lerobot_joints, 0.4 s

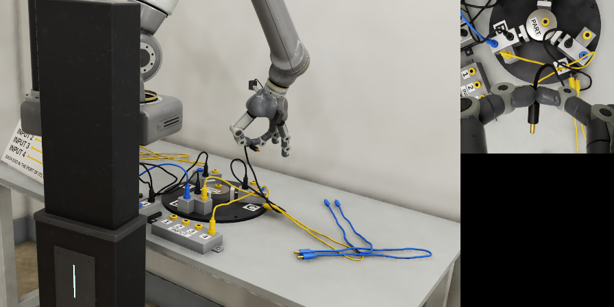R joints 35 24 -21 132 23 56 -65, 319 -212 220, 13 38 -91, 80 -59 -13, 0, tips 0 -14 156, 30 105 171, 0 7 159, -30 106 170. Torso joints 881. Base. Camera -1023 -729 636, 88 38 -30, 41 -91 6
{"j1.pos": 35.3, "j2.pos": 23.7, "j3.pos": -21.4, "j4.pos": 132.3, "j5.pos": 23.3, "j6.pos": 55.9, "j7.pos": -64.9, "grip.pos": 0, "thumb_x.pos": 0.0, "thumb_y.pos": -13.8, "thumb_z.pos": 156.3, "index_x.pos": 30.3, "index_y.pos": 105.5, "index_z.pos": 171.0, "middle_x.pos": 0.0, "middle_y.pos": 7.3, "middle_z.pos": 158.7, "ring_x.pos": -30.3, "ring_y.pos": 106.2, "ring_z.pos": 170.1, "t1.pos": 881.5, "forward.pos": 0.0, "left.pos": 0.0, "turn_left.pos": 0.0}

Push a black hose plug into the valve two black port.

{"j1.pos": 43.7, "j2.pos": 29.8, "j3.pos": -10.3, "j4.pos": 131.5, "j5.pos": 21.0, "j6.pos": 73.8, "j7.pos": -89.7, "grip.pos": 0, "thumb_x.pos": 0.0, "thumb_y.pos": -1.2, "thumb_z.pos": 149.9, "index_x.pos": 30.3, "index_y.pos": 102.0, "index_z.pos": 172.5, "middle_x.pos": 0.0, "middle_y.pos": -11.7, "middle_z.pos": 146.4, "ring_x.pos": -30.3, "ring_y.pos": 102.0, "ring_z.pos": 172.8, "t1.pos": 881.4, "forward.pos": 0.0, "left.pos": 0.0, "turn_left.pos": 0.0}
